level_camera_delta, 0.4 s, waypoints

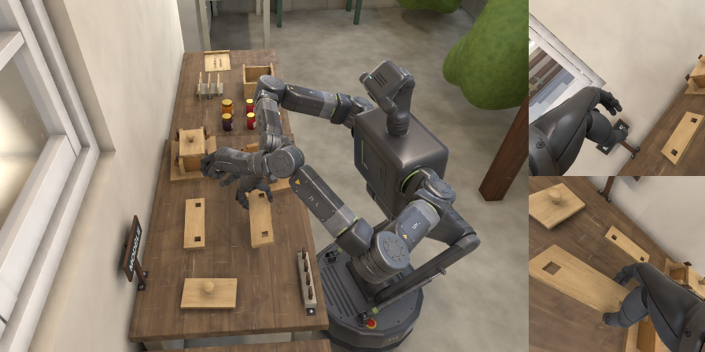R -31 931 861, 27 96 2, -96 27 -5, 59, tips 15 7 124, 24 81 125, 7 81 125, -10 40 57, -22 41 51. L -135 725 762, -54 84 9, 77 53 -35, 34, tips 15 -22 125, 23 -71 125, 6 -71 126, -10 -40 66, -21 -39 60. Base. Camera 1035, -1 69 72, 100 1 0

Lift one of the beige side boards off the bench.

R462456550502499466486t502531495i498484497m499485496r500502499l500501499 L500500499500500500499t500500500i500500500m500500500r500500500l500500500
